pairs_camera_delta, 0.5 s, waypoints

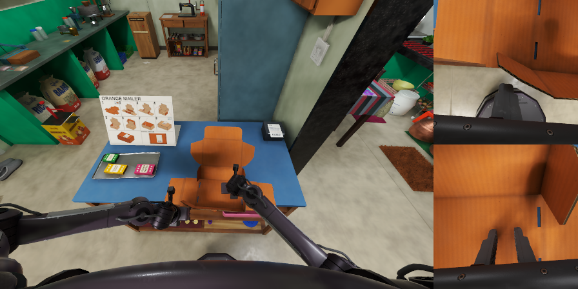R 76 233 798, 0 37 93, 100 0 0, 25. L -150 308 719, 15 34 93, 99 -4 -14, 0. Base. Head 0 50. Camera 1578, 0 -64 -77

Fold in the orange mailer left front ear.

R: position x=+0 y=+4 z=+6 rotation rx=-0.1 ry=+0.1 rz=+0.0 grip=+1 | L: position x=+15 y=-45 z=+38 rotation rx=+0.0 ry=+0.0 rz=+0.0 grip=+1 | base forward=+0 left=+0 turn_left=+0.0
